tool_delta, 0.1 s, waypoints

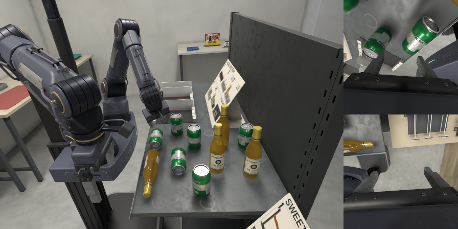R -196 377 365, 0 100 0, -3 0 -100, 110. L -96 519 840, 5 86 50, -91 24 -33, 78. Base. Camera 652, -4 50 87, 100 7 0

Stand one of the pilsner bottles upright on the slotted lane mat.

R500500500 L567546468504490524500 B501500500
